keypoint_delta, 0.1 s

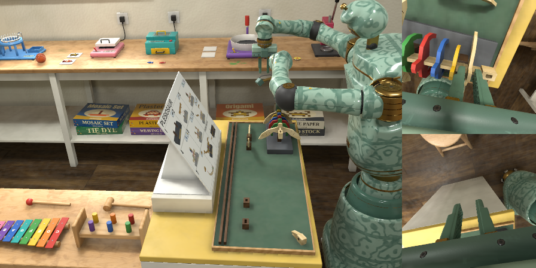R 254 747 1895, 0 100 0, 99 0 -12, 24. L 281 814 1618, 0 100 0, 10 0 100, 15. Base. Camera 927, -3 49 87, 100 5 0

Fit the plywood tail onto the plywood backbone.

R500500500 L500499500500499500500499500 B500500500
